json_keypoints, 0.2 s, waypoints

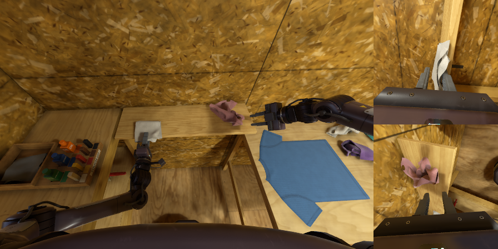R 569 -314 1112, 43 51 -74, -83 -9 -55, 30. L 539 200 1018, 100 5 0, 0 0 -100, 28. Base. Head 0 52. Camera 131 -2 1636, 62 0 -79, 0 -100 0
{"right": {"points": [517.5, -375.5, 1200.6, 590.0, -311.7, 1125.3, 548.9, -316.2, 1098.0]}, "left": {"points": [419.3, 194.0, 1017.5, 539.2, 199.7, 994.0, 539.0, 199.5, 1042.0]}, "base": [0.0, 0.0, 0.000], "head": [0.000, 0.900]}

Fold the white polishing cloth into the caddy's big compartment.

{"right": {"points": [516.6, -374.5, 1200.4, 589.8, -310.6, 1125.8, 548.9, -315.2, 1098.1]}, "left": {"points": [418.9, 193.6, 1018.9, 538.8, 199.3, 1008.5, 538.8, 199.2, 1028.6]}, "base": [0.0, 0.1, 0.001], "head": [-0.001, 0.900]}
